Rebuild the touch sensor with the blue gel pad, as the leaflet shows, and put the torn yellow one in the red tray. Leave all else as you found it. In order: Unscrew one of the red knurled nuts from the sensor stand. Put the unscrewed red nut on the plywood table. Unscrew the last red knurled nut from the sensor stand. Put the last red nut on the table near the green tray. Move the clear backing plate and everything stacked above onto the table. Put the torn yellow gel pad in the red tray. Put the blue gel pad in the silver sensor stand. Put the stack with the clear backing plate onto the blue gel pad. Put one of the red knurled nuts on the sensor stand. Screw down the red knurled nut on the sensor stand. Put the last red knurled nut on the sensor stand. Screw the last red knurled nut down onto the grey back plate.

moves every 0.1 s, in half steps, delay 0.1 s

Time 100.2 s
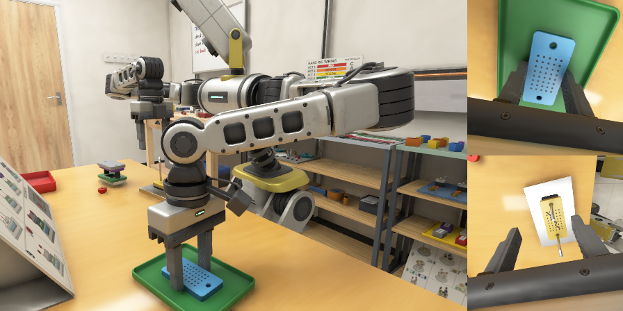C512 R448538447499600500565500576067e402494504 L487570345500600500435500424045e557501353

R540500478e513488462
R519500490
hold
hold
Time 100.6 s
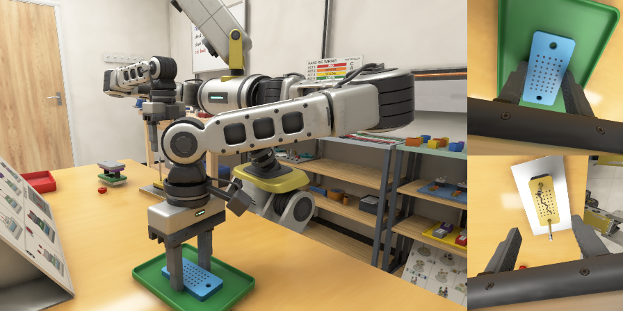C512 R456538443500600500566500576067e405492494 L487570345500600500435500424045e557502353

hold
R500516500
R500534500
R500550502
R500558502
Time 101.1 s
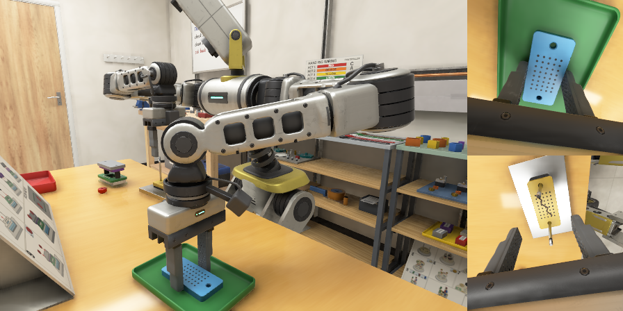C512 R456543443500600500565500576067e405494494 L487570345500600500435500424045e557502353

R500564500499500498500
R500564500
R500560500
R500554500
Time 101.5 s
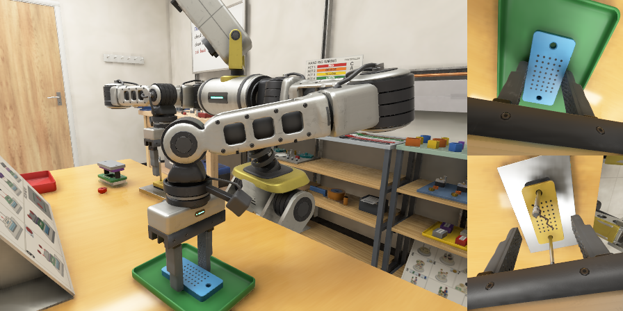C512 R456557443501600500565500576067e404502494 L487570345500600500435500424045e557502353

R500544500
R500530500
R500514500
R500504500
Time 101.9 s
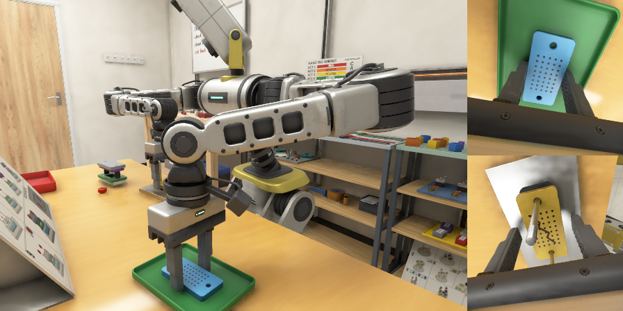C512 R456566443501600500565500576067e404507494 L487570345500600500435500424045e557502353

hold
R500500500500500500460
R500500500500500500460
R500500500500500500460
R500500500500500500490
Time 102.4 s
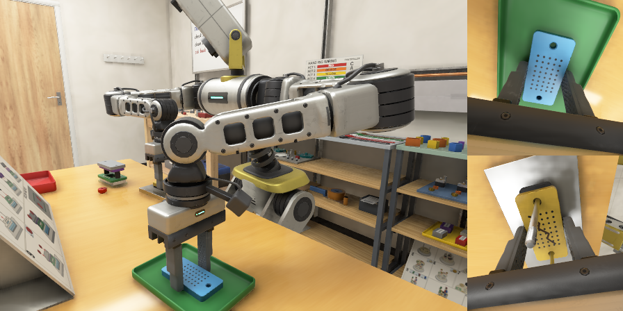C512 R456566443501600499565500576045e404508494 L487570345500600500435500424045e557502353

R500500500500500500490
R500500500500500500490
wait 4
R500482500 L500480500
R500462500 L499460504
R500438500 L494438519
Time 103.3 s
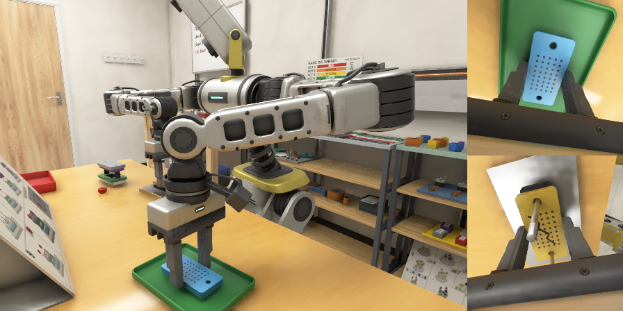C512 R456563443501600499565500576045e404507494 L486567345500600500435500424045e557502353

R500422500 L487430538
R500416502e502444500 L478440567
R500416502e504444501 L471460592
R496422499e503456503 L468470601
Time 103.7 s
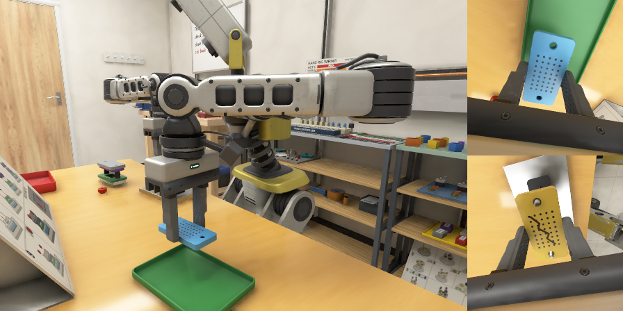C512 R456546444501600499565500576045e404498494 L483554356500600500435500424045e556499353

R485434501 L468470603e447472490
R456456504502502500500 L466470603e437472490
R424478507500504500500 L466470603e426472493
R404496509500504500500 L466472601e418470498
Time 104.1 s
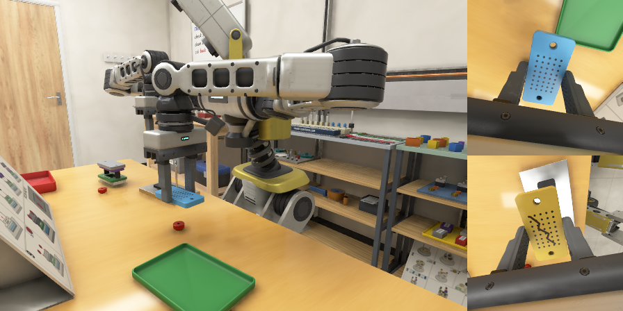C512 R447534444501600500566500575045e403491501 L475547381500600500435500424045e540493351

R395504511500504502500 L466472601e411466504
R393506510500504502500 L468474603e405462513
R391508510500504502500 L468476603
R391508512500506502500 L466482605
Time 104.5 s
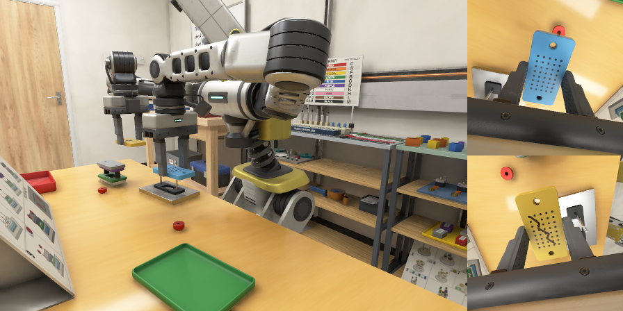C512 R426535446501600500568500573045e401494511 L469542401500600500435500424045e525487352

R391508512500506500500 L466490605
R391508510500504500500 L466496605
R391508510500504502500 L466502605e400474559
R393510510500506502500 L468504601
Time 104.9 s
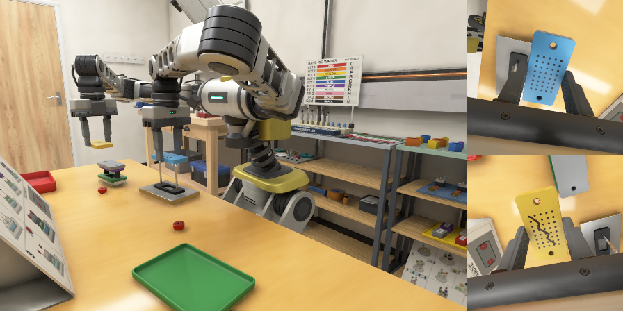C512 R402536449501600500571499571045e400497519 L462540424500600500435500424045e502480361

R393514510 L471502592
R393522508500504502500 L476502570
R396528507500504502500 L485502548
R398534507500506502500e500504475 L493500523
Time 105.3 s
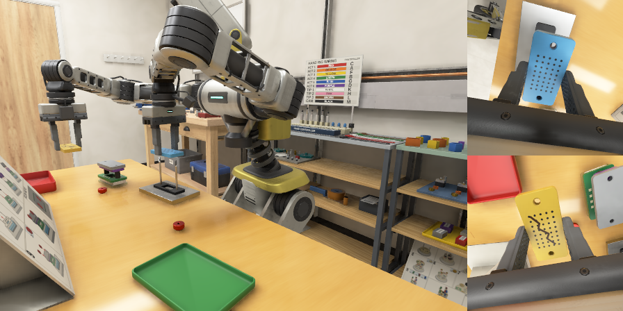C512 R379540452501600500573499568045e400498520 L456541442500600500435500424045e484477375

R400538508e501504469
R405540505500504502500
R415542505500504502500
R436534504
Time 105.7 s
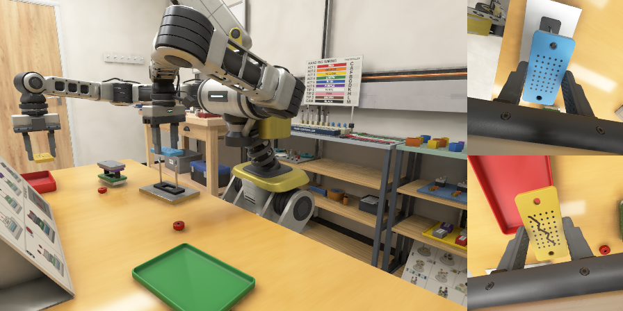C512 R355550454502600500576499565045e400501510 L456541444500600500435500424045e482476377

R457522500499502504500
R480510497
L500500500
hold
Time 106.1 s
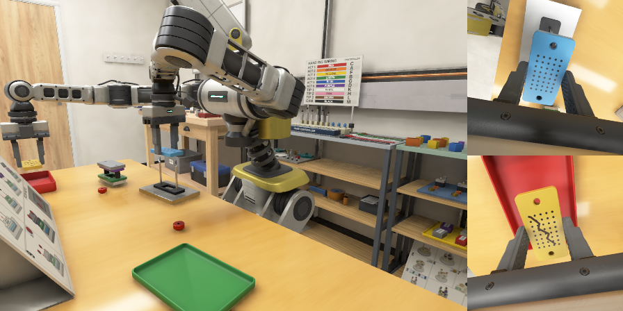C512 R350553454500600499576500564045e401502505 L456541444500600500435500424045e482476377

hold
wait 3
R499498498
hold
hold
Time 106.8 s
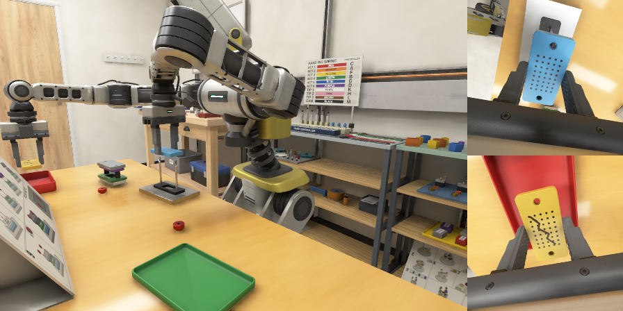C512 R350553454500600499577500564045e401502505 L456541444500600500435500424045e482477377

hold
R502514500 L500510500
R502530500502502500500 L500520500498498500500
R501546502 L500524500
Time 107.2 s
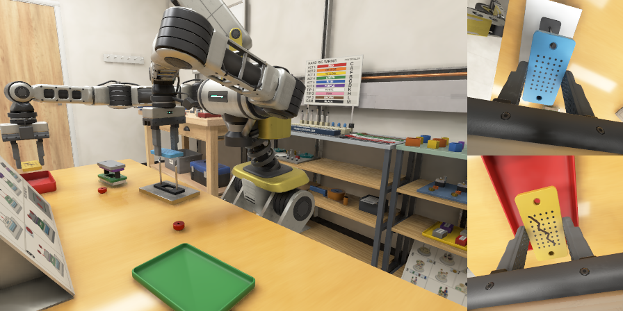C512 R350555454500600499577500564045e401502505 L456542444500600500435500424045e482477377

R501554502 L500520500
R500552500 L500512500
R500546500 L500506502
R500534500
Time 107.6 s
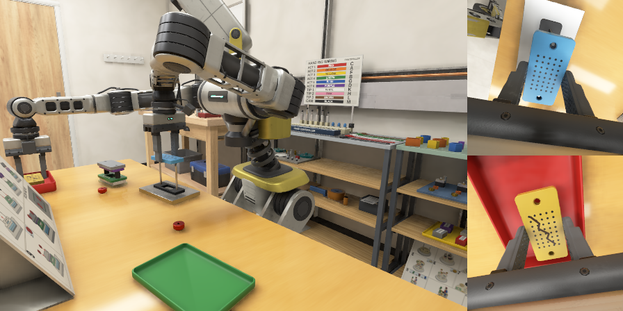C512 R350567454500600500577500564045e402509505 L456546444500600499435500424045e480479377

R500522500
R500512500
hold
hold
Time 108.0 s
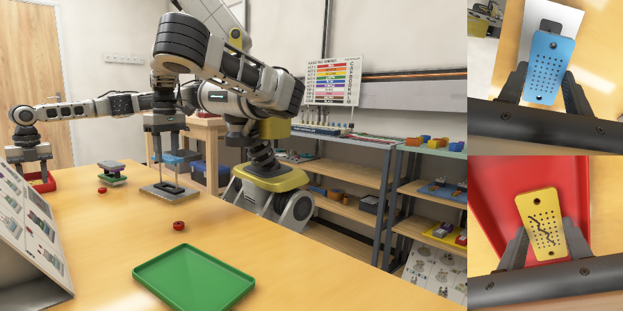C512 R350570454500600500577500564045e402510504 L456546444500600499435500424045e480479377

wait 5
R500502500500500500511 L498516500
L498534500
L500550502
R500496500 L500558502
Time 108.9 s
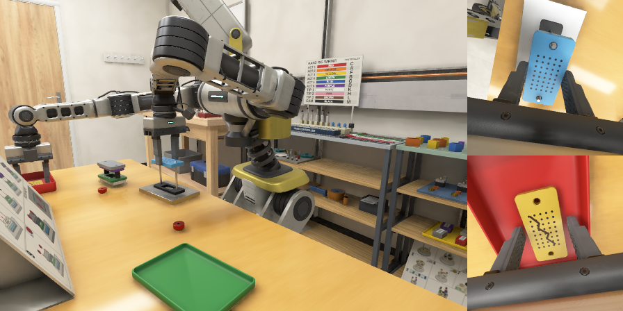C512 R350570454500600500577500564056e402511504 L456550444500600499435500424045e480481377

R500482502 L500558500
R500462502 L500554500
R500436500 L500542500
R504418501500498500505e494456507 L500528500
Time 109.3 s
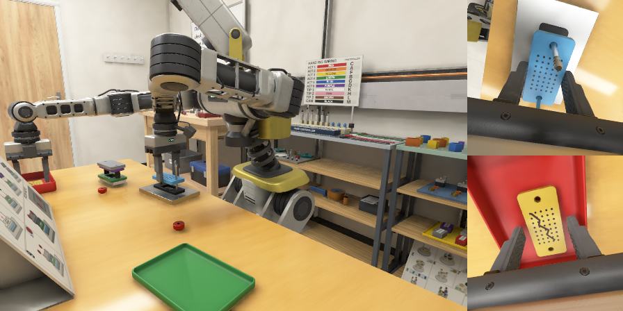C512 R350566454500600500577500564056e401509505 L456562444500600499435500424045e477487378

R527416508500494500500e494456536 L500512500e497506503
R554428516500492498503 Le502498499
R577454522500492498500
R595476524500492498503
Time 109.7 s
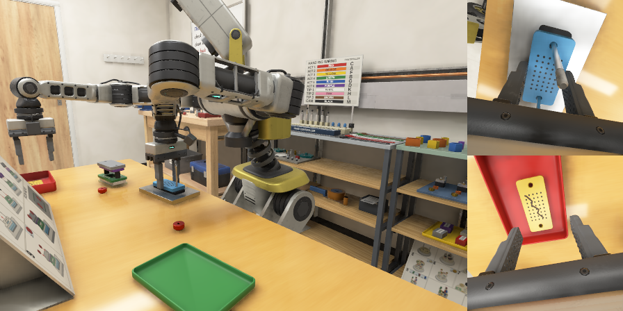C512 R356549456500600500575500567064e400501513 L456566444500600500435500424045e477489378

R602488528500492498500e504496579
R604494528500492498503
R605496526500492498500
R603498526500492498503
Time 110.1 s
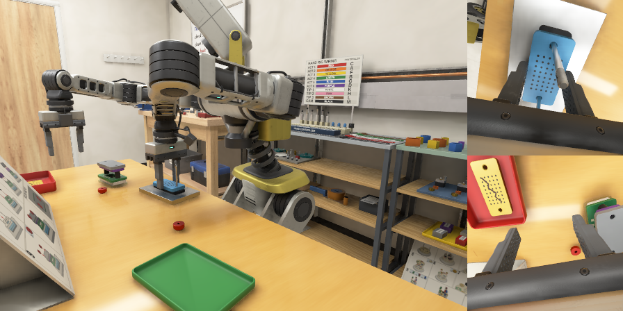C512 R377545462500600500570500571070e401500529 L456566444500600499435500424045e477489378

R598500527500494498500
R589500525500494498500
R568500518500494498500
R547502511
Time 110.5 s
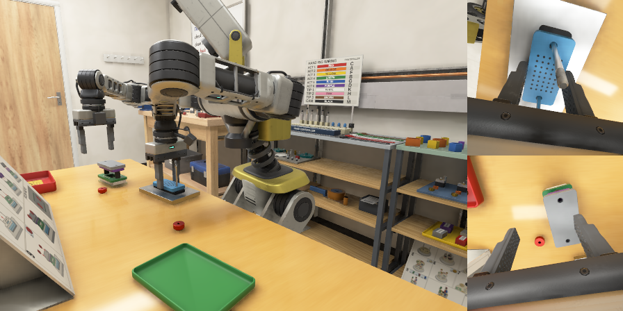C512 R398545467499600500567501575073e403501538 L456566444500600499435500424045e477489378

R524502503
hold
R500500500
hold
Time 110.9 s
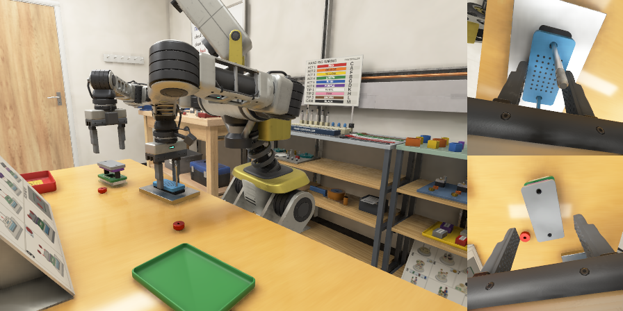C512 R404545468500600500566500576073e403501540 L456566444500600499435500424045e477489378

R500502500 L500500500500500500519
R500516500
R498532500e501506504
R498546500
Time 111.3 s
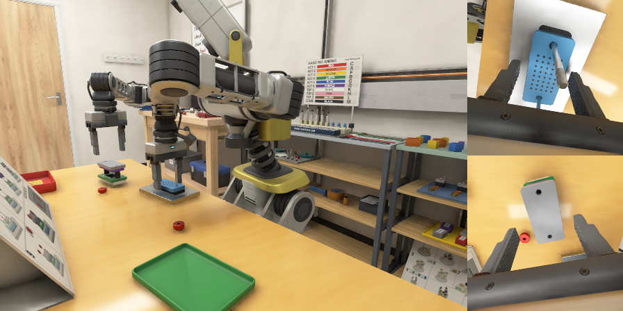C512 R404547468500600500566500575073e403502540 L456566444500600499435500424064e477489378

R500556500 L500498500
R500562500 L500484500
R500562500 L498466500
R500560500 L500442500
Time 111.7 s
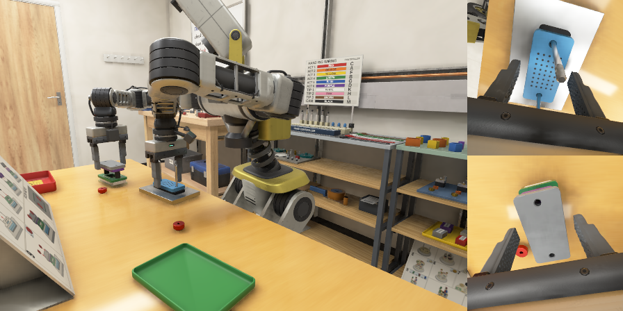C512 R404559468500600500566500575073e403506540 L456563444500600499435500424064e477488378

R500554500 L500420500
R500542500 L500408498
R500530502 L502408490500498500497
R500514500 L512432466500488500500
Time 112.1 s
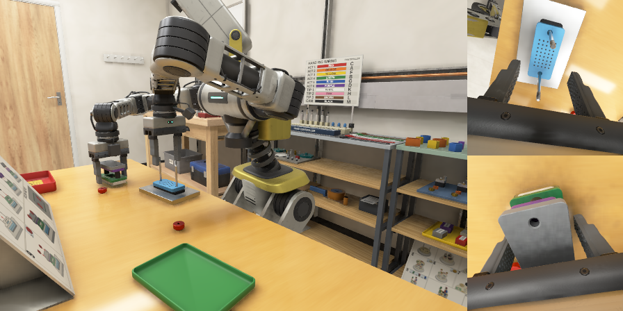C512 R404570468500600500565500576073e404511540 L456546443500600499436499424064e480480377

R500504500500500500460 L521460437500478500496
R500500498500500500460 L527486418500470498500
R500500500500500500460 L529500408500466498497e584506437
R500498500500500500490 L532508405500466500500e591510443
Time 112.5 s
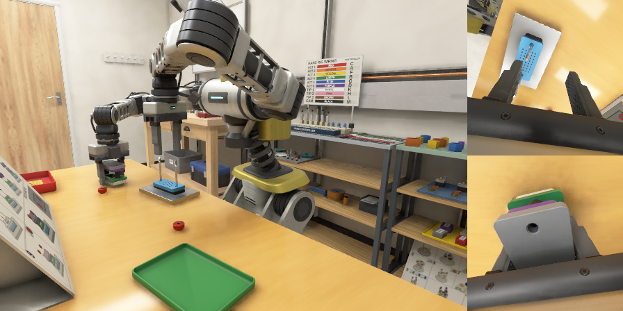C512 R404571469500600500565500576053e404512540 L460538429500600500450500413056e493477368

R500500500500500500490 L532510405500466500497
R500500500500500500490 L529516408498466500500
L528528412498466500497
L527542420498466500500
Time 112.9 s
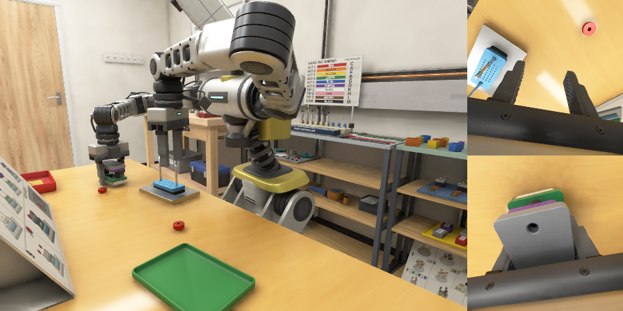C512 R404571469500600500565500576053e404511540 L467541408500600500474500403050e513481356

L525554426500466500497
L521562437500468500500
L518562449498472500500
L511548461498478500500
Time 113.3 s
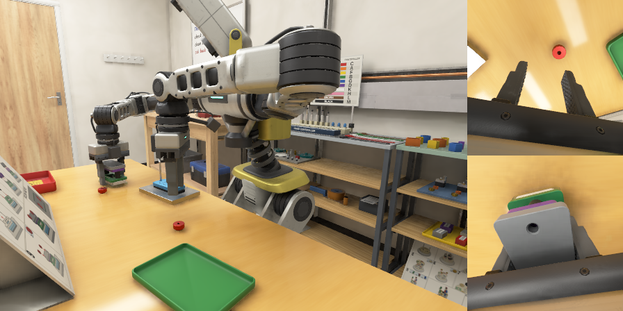C512 R404571469500600500565500576053e404511540 L472553393500600500499500400047e529490351

L508532475500486500500e516510500
L503516488500494500500
hold
L500500500
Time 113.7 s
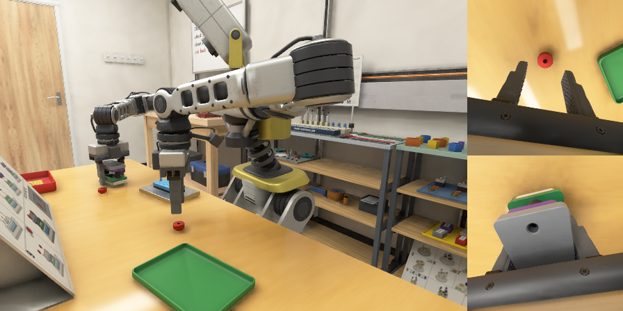C512 R404571469500600500565500576053e404511540 L473559389500600500508500400047e533493350

hold
R500496500
R500482500
R500462498
R502436499
R512414494
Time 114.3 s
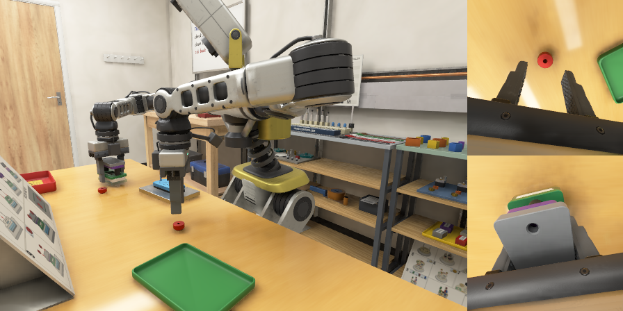C512 R404568468500600500565500576053e404510540 L473559389500600500508500400047e533493350

R532410485e492460482
R555418474500500500500e488460464
R572430465e487466450 Le502498500
R583444460
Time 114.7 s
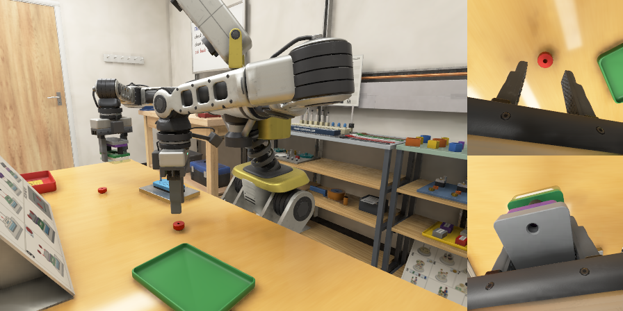C512 R411549465500600500566500576053e402502537 L473559389500600500508500400047e533493350

R590462457
R595476454
R597490453
R597500453
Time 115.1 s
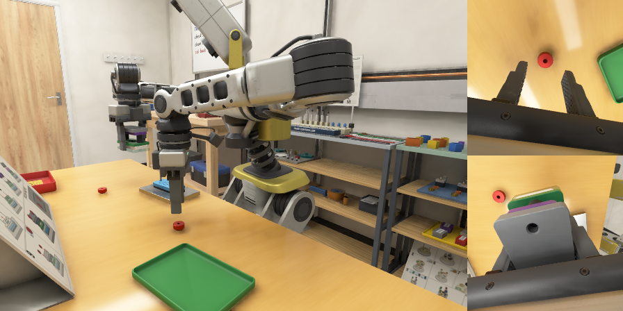C512 R430540456500600500566500575053e400497520 L473559389500600500508500400047e533493350

R592504456
R585502460
R564500470e517486436
R544500479
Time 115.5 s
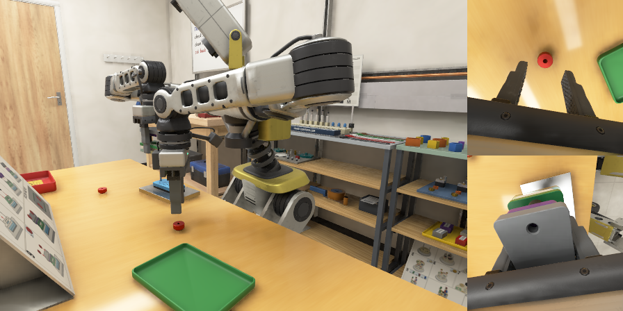C512 R450541446500600500566500576053e403495500 L473559389500600500508500400047e533493350

R521500490
hold
hold
hold
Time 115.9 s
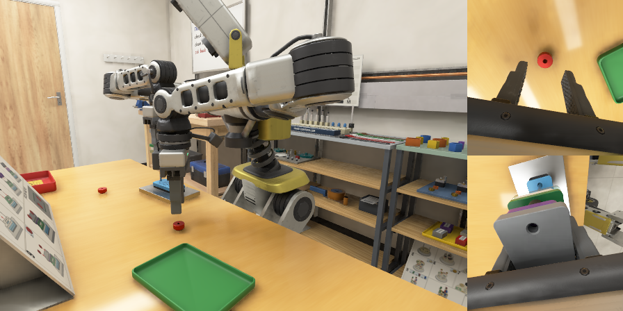C512 R456541443500600500566500575053e405494494 L473559389500600500508500400047e533492350

R500502500
R500510500
R500520500500498500500
R500522500
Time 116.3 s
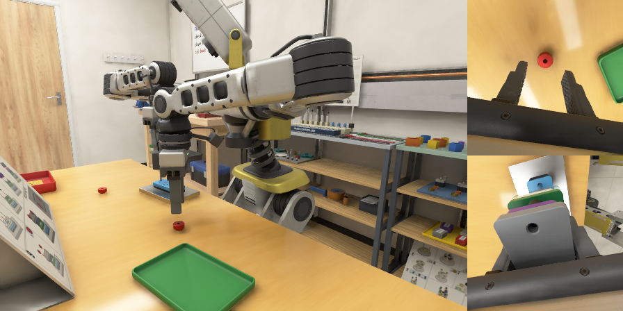C512 R456542443500600500566500576053e405494494 L473559389500600500508500400047e533492350

R500520500
R500512500
hold
hold
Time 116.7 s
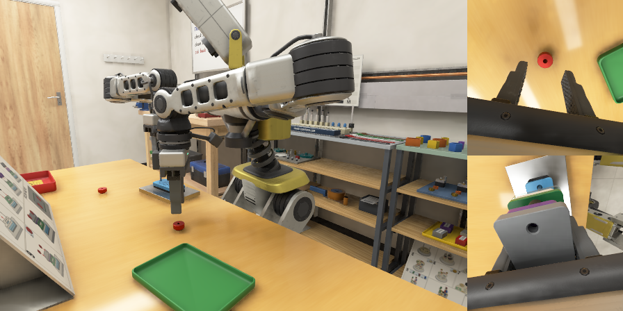C512 R456546443500600500565500576053e404497494 L473559389500600500508500400047e533492350

hold
R500512500 L500514500
R500528500 L498530500
R500542500 L498540500
R498550500 L500544500
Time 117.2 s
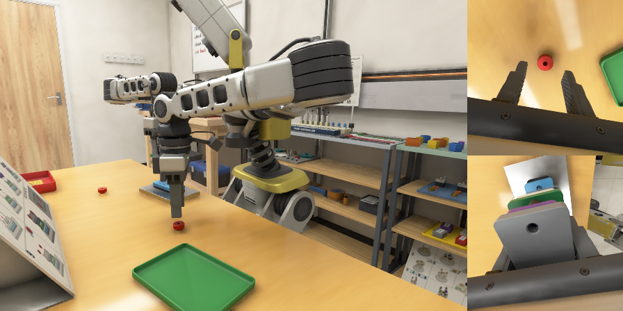C512 R456549443500600500565500576053e404499494 L473562389500600500508500400047e533494350

R500552500 L500540500
R500546500 L500528500
R500532500 L500514500
R500522500
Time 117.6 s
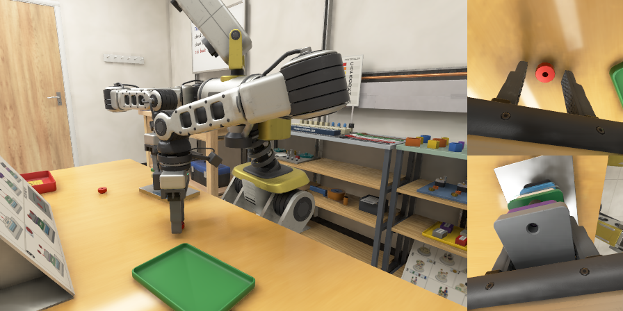C512 R456561443500600500565500576053e404506494 L473571389500600500508500400047e531497350

R500510500
hold
L500500500500500500460
L500500500500500500460
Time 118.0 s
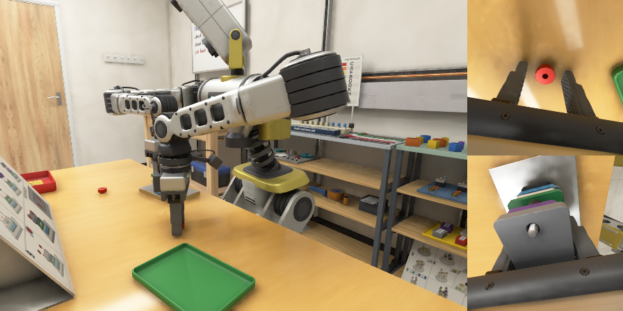C512 R456563443500600500565500576053e404507494 L473571389500600500508500400047e531497350

L500500500500500500462
hold
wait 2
R500500500500500500521
hold
